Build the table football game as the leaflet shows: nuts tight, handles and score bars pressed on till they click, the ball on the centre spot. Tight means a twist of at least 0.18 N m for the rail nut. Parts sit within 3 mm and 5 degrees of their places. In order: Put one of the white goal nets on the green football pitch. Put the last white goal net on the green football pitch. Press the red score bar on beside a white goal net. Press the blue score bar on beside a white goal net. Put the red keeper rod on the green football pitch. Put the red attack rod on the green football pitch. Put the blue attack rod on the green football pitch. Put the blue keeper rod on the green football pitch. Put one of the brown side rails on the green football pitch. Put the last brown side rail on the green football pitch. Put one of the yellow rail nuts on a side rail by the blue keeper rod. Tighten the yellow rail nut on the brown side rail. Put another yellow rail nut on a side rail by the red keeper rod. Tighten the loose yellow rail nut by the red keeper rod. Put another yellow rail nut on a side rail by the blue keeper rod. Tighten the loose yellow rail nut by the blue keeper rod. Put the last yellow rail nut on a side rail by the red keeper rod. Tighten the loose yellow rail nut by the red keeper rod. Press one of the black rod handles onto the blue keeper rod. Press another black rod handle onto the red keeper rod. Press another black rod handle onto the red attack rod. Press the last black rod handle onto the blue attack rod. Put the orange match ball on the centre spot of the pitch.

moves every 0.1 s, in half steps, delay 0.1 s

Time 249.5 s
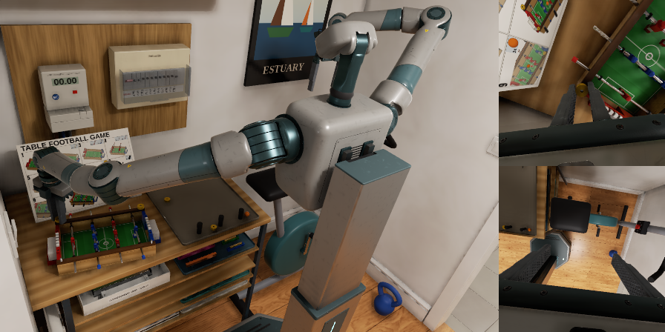C533 R599636632500600500582500557128e675551597 L360750513500600500588500453025e428663464

L502496500500644502500
L502496500500644502500
L500496500500644502500
L500496500502644502500
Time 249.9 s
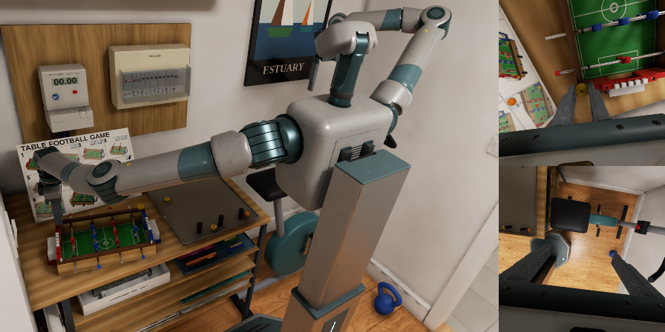C533 R599636632500600500582500557128e675551597 L361750513500600500526500404025e428662464

L500496500502644502500e493490505
L500496500502644502500
L500496500502644502500
L500496500502644502500
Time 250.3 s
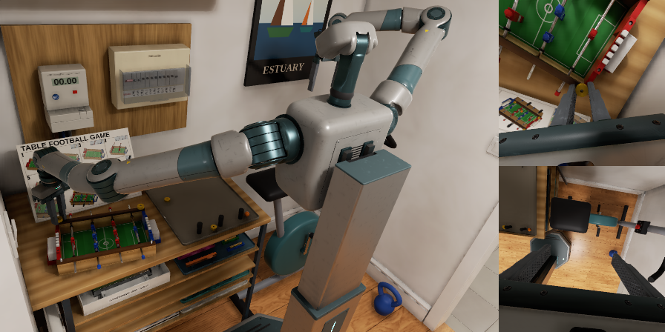C533 R599636632500600500582500557128e675552597 L361750513501600500457500410025e427661464

L500496500500644502500
L500496502500644502500
L502496502500644502500
L502496502502644502500
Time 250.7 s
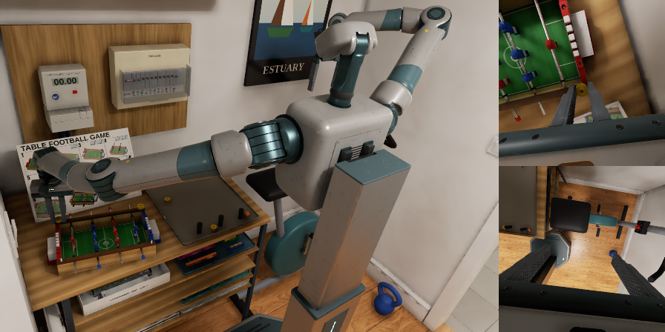C533 R599636632500600500582500557128e675552597 L360750513501600500402501480025e427660464

L502496502502644502500e495490505
L502496502502644502500
L502496502500644502500
L502496502500644502500
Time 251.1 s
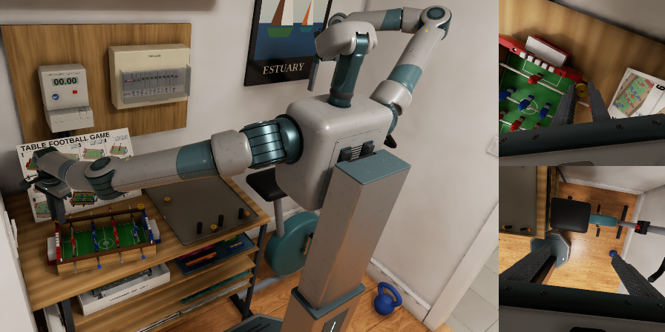C533 R599636632500600500582500557128e675551597 L360750513501600500418500557025e426659464

L502496502500644502500
L502496500502644502500
L502496500502634502500
L502496500502594500500
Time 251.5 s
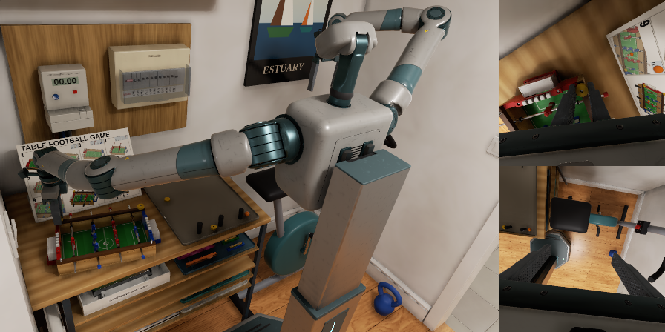C533 R599636632500600500582500557128e675551597 L360750513500600500485500599025e426658464

hold
hold
hold
hold
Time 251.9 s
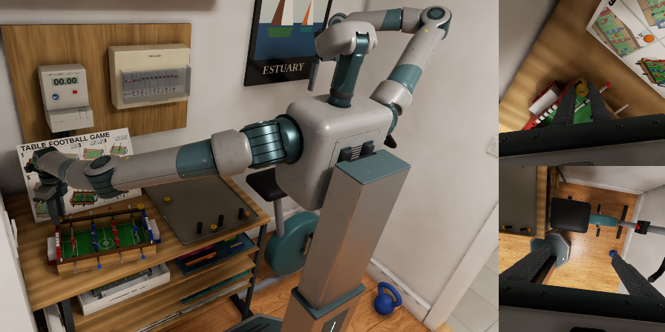C533 R599636632500600500582500557128e675551597 L360750513501600500516500599025e426658464

hold
L504496499500500502500
hold
L504496499500500502514
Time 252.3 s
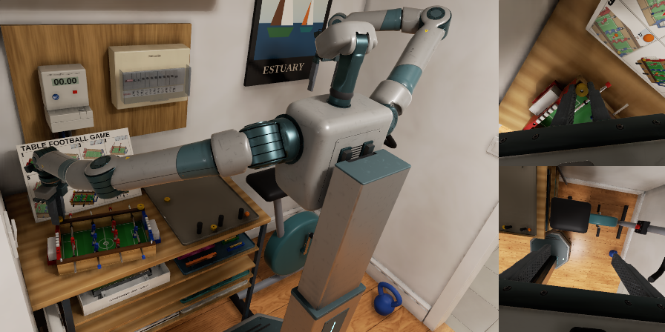C533 R599636632500600500582500557128e675551597 L360750513500600500517500599025e426658464

L504496499500500500510
hold
hold
L502496498500476500500
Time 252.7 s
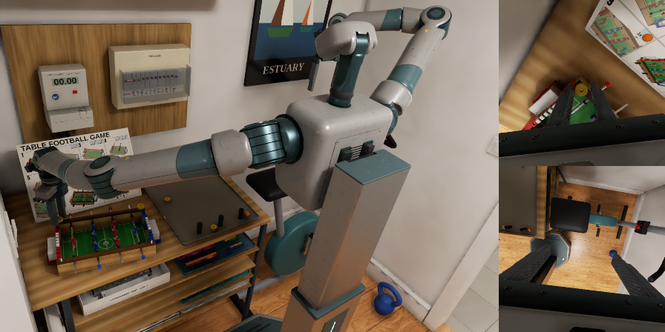C533 R599636632500600500582500557128e675551597 L360750513500600500517500599035e426658463

L502496498500432500500
L502498498500392500500e501500508
L502498500500370500500
L502496500500362500500
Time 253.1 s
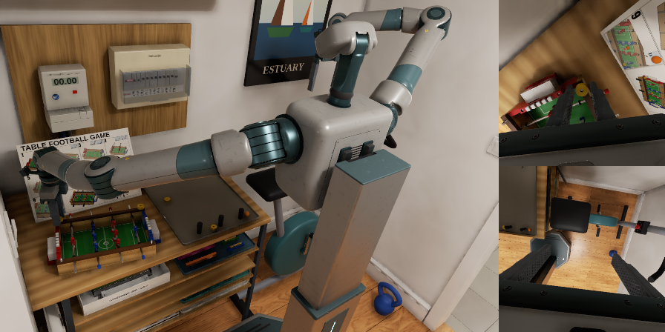C533 R599636632500600500582500557128e675551597 L360750513500600500488500599035e426658463

L504496499500360500500
L504498499500358500500
L502498500500358500500
L502498498500356500500e501502508
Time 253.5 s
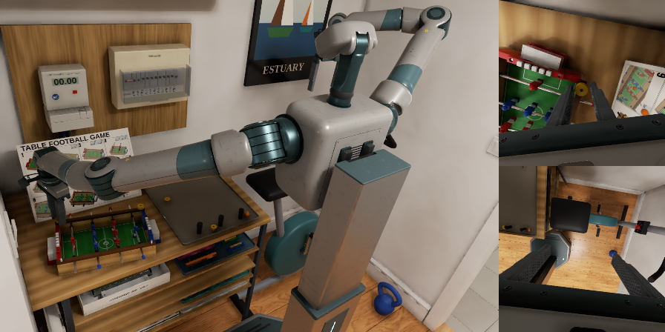C533 R599636632500600500582500557128e675551597 L360750513500600500415500553035e426659463

L504498497500358500500
L504496497500358500500
L504496499500358500500
L504496499500358498500
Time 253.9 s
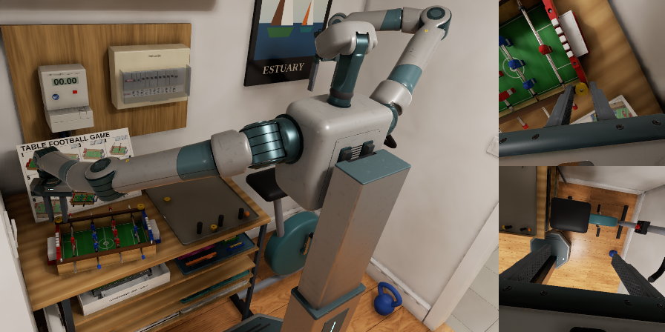C533 R599636632500600500582500557128e675551597 L360750513500600500403500475035e426659463

L502498500500358498500
L502498500500358498500
L502498500500356500500e501504508
L504496499500356500500
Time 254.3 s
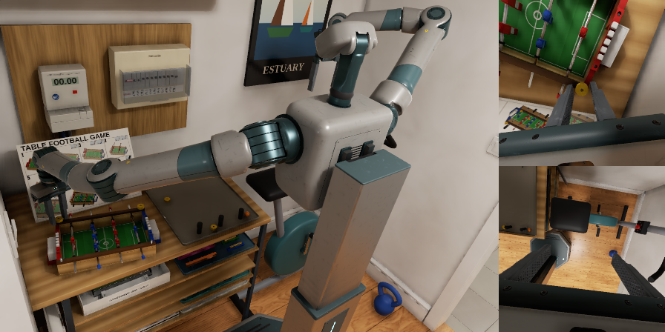C533 R599636632500600500582500557128e675551597 L360750513501600500451500413035e427661464

L504496497500358500500
L504496497500358500500
L504498497500358500500
L502498498500358500500
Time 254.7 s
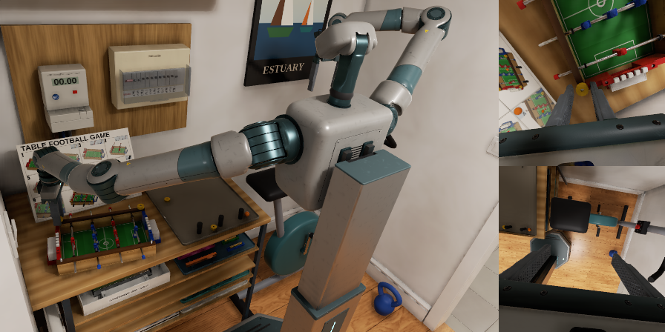C533 R599636632500600500582500557128e675552596 L360750513500600500529500404035e427662464

L502498500500358500500
L502498500500358500500e502504512
L502498500500356500500
L504498497500356500500
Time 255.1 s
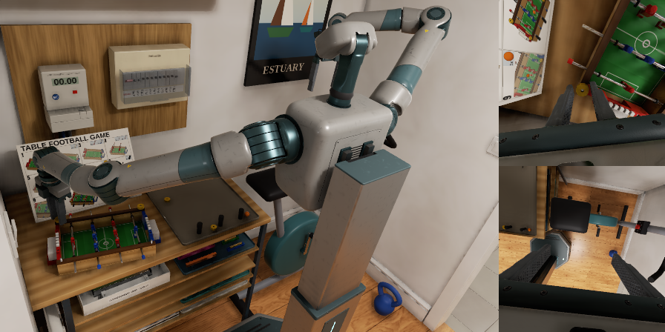C533 R599636632500600500582500557128e675552596 L360750513500600500589500455035e428663464

L504496499500358500500
L504498499500382500500
L504498499500426500500
L502498498500464500500
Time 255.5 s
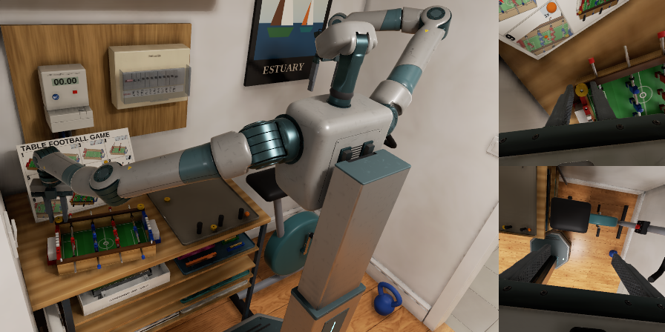C533 R599636632500600500582500557128e675552597 L360750513500600500596500528035e429665465

hold
hold
hold
L502498500500500500465
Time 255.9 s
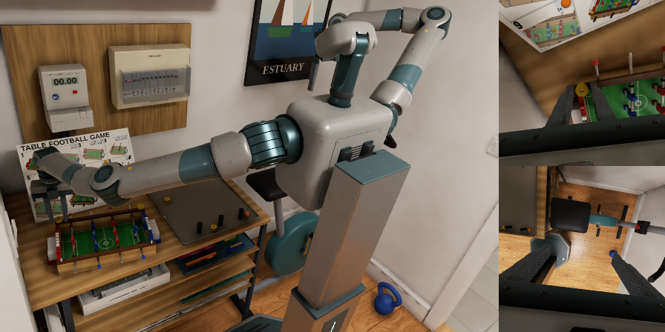C533 R599636632500600500582500557128e675552597 L360750513501600500593499537035e429665465

hold
hold
hold
L502498500500524502500
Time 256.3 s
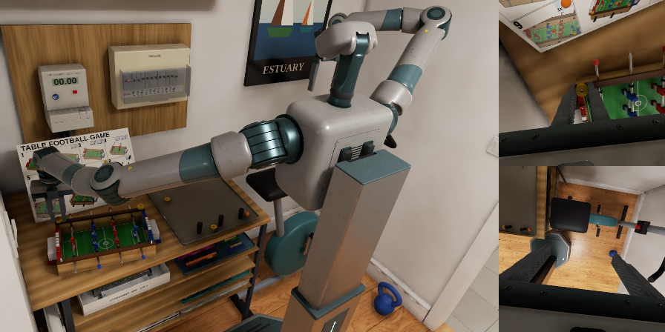C533 R599636632500600500582500557128e675552597 L360750513501600500593499537023e429665465

L502498500500564502500
L502498500500604502500
L502498500500626502500e494488501
L502498500502634502500
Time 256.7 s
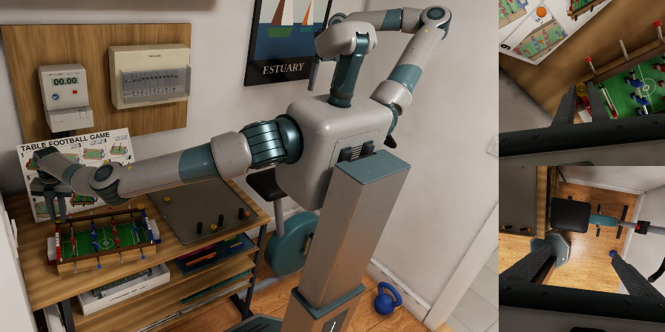C533 R599636632500600500582500557128e675552597 L360750513501600500600499500023e429665465

L502498500502634502500
L502498500502636502500
L502498500502636502500
L502498500502636502500
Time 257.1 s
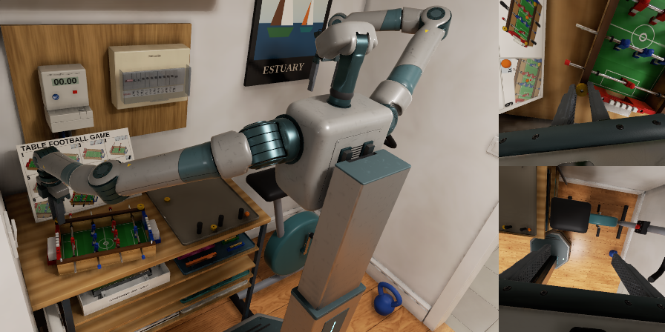C533 R599636632500600500582500557128e675552597 L360750513501600500572500431023e428663464

L502498500502636502500
L502498500502636502500
L502496500502636502500
L502496500502636502500e492488503
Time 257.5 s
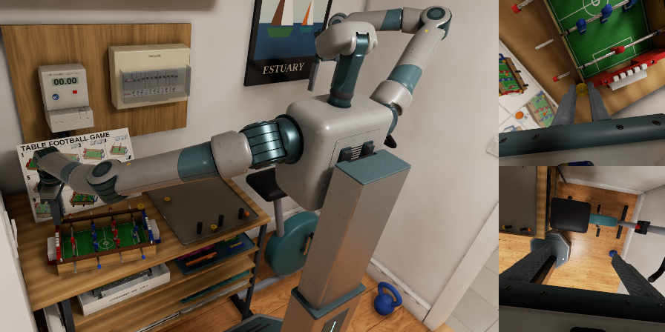C533 R599636632500600500582500557128e675552597 L360750513500600500504500400023e427662464

L502496500502636500500
L502496500502638500500
L502496500502638500500
L502496500502636500500
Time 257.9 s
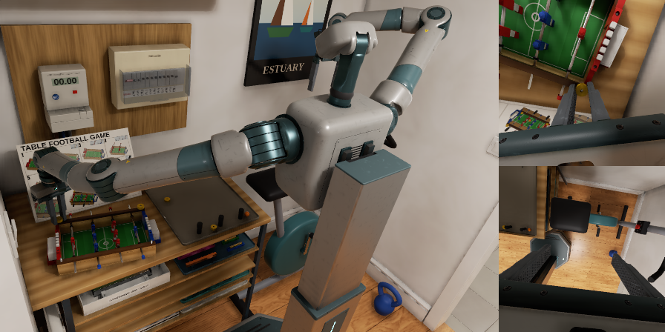C533 R599636632500600500582500557128e675551597 L360750513500600500433500426023e427660464

L502496500502636500500
L502496502502636500500
L502496502502636502500
L502496502502636502500
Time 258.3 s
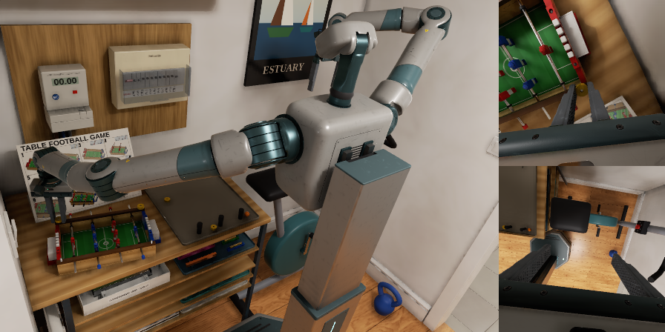C533 R599636632500600500582500557128e675551597 L360750513500600500400500494023e427660464

L502496502502636502500
L502496502502638500500e497490509
L502496502502638502500
L502496500502614502500
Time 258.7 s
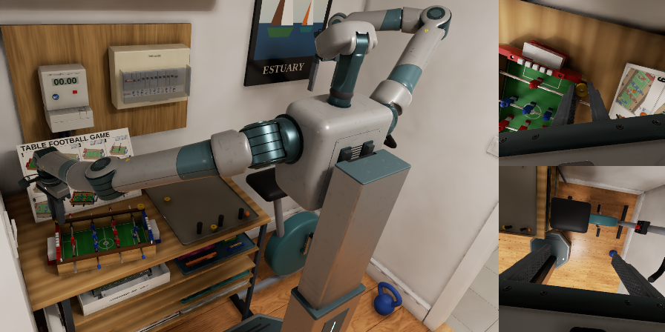C533 R599636632500600500582500557128e675551597 L360750513500600500424500565023e426659464

L502496500502574500500
hold
hold
L502496500500506502500
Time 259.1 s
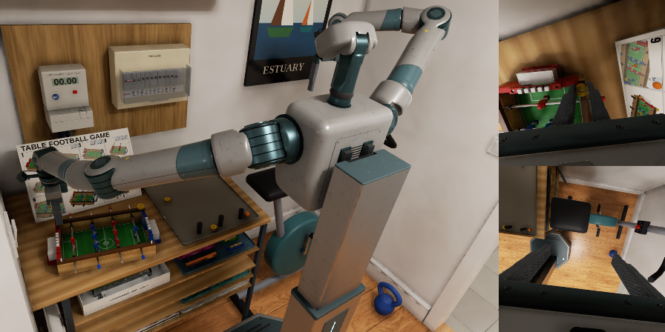C533 R599636632500600500582500557128e675552597 L360750513501600500456500590023e426658464

hold
hold
hold
hold
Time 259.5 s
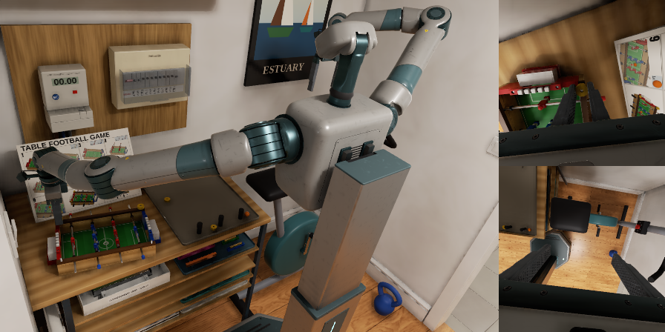C533 R599636632500600500582500557128e675551597 L360750513501600500457500590023e426658464

hold
L502496500500518500500
L502496500500534500500
L502496500500534500500
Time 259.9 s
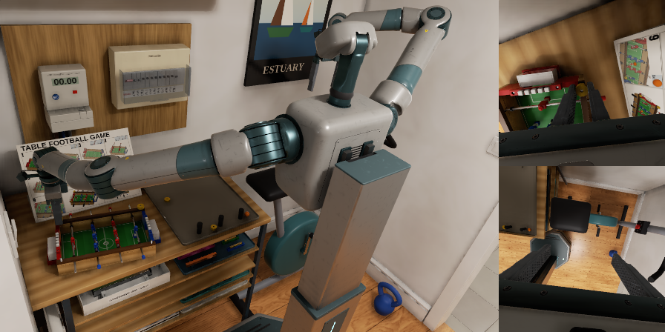C533 R599636632500600500582500557128e675551597 L360750513501600500460500592023e426658464

hold
hold
hold
hold
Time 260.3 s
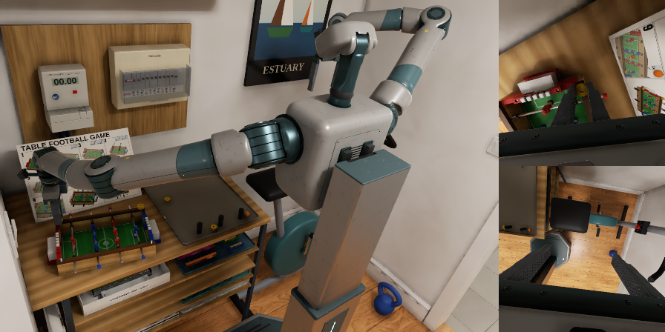C533 R599636632500600500582500557128e675551597 L360750513501600500470500595024e426658464

hold
hold
L502496500500504502514
L502496500500504502513
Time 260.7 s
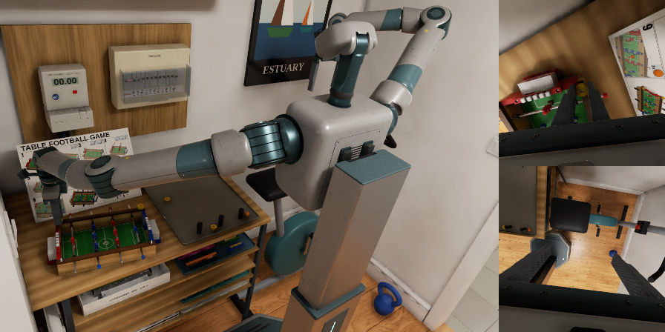C533 R599636632500600500582500557128e675551597 L360750513501600500471500596026e426658464

hold
hold
hold
L504498497
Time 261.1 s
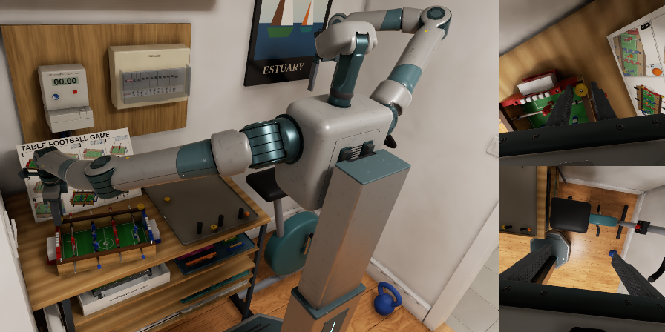C533 R599636632500600500582500557128e675551597 L360750513500600500472500596037e426658464

hold
hold
hold
hold
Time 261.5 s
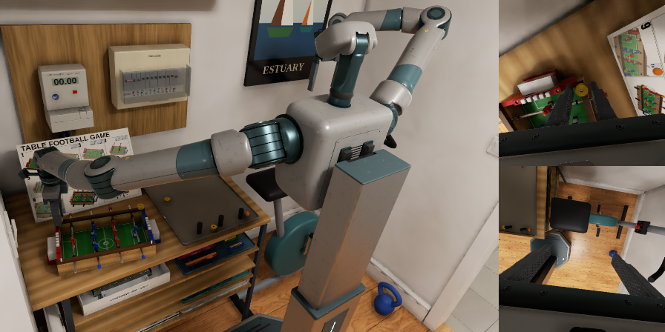C533 R599636632500600500582500557128e675551597 L360750513500600500472500596037e426658464

hold
hold
hold
hold
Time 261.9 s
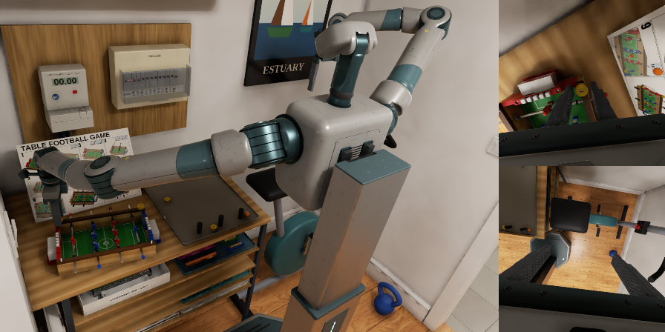C533 R599636632500600500582500557128e675551597 L360750513500600500472500596037e426658463

L502480498
L504462499502498500500
L513440506502492500500
L527430516500482500500
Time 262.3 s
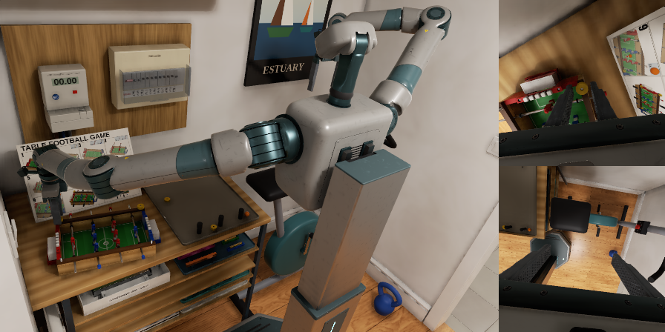C533 R599636632500600500582500557128e675551597 L360748513500600500472500596037e425657462

L556434536500460500500
L584444558500440498500
L611464576500420498500e507518491
L625480588500410498503e519550507
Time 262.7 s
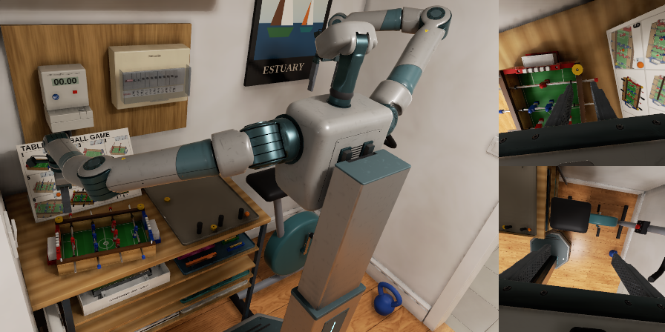C533 R599636632500600500582500557128e675551597 L369737519500600500450500587037e424654456

L634496593500402498500e526566522
L636506594502400498500e528570534
L636514594500398498500e527564546
L638520596500398498500
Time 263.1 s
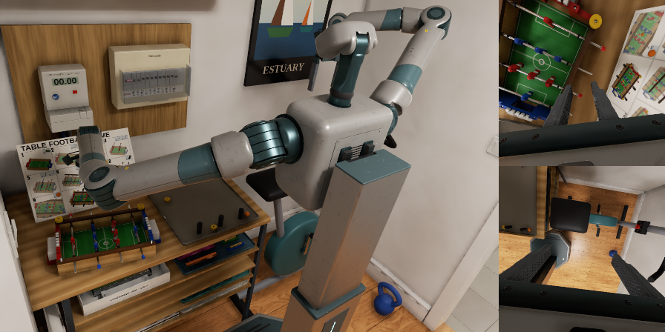C533 R599636632500600500582500557128e675551597 L390736535500600500412500548040e428662457

L639524598500396498500
L639530598500396498500
L639536598500396498500
L638540596500398500500
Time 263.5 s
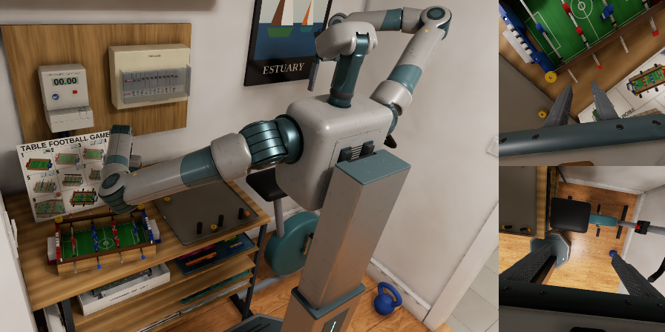C533 R599636632500600500582500557128e675552597 L413741551500600500400500492040e433673466

L636546594500398500500
L634550593500400500500
L622554584502410498500
L606554573502422500500
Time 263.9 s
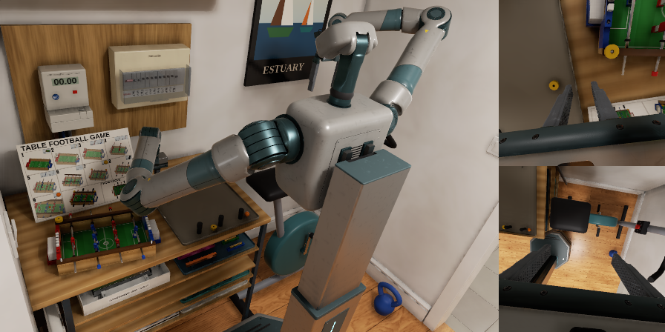C533 R599636632500600500582500557128e675552596 L435749567500600500421500439040e443686480

L577550553500442500500
L552544533500462500500
L527528516502480500500
L511516504
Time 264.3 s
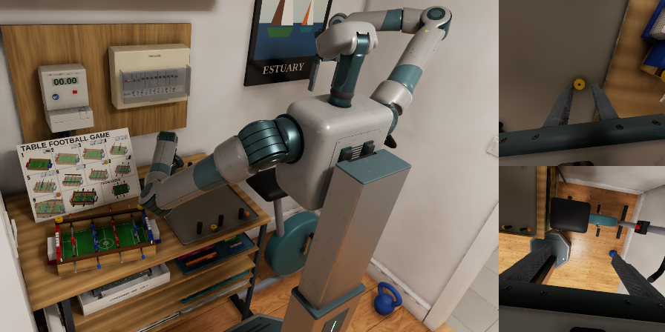C533 R599636632500600500582500557128e675552596 L446756575500600500443500418040e454694491

hold
hold
L500498498500500500500
hold
